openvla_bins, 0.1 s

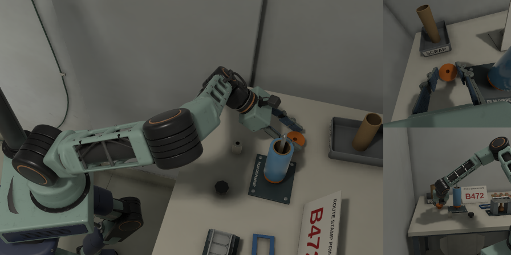R 282 24 1281, 75 47 46, -17 81 -56, 52. Base. Camera 1116, -1 -56 -83

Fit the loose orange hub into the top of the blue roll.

128 122 118 128 128 128 80 128 128 128
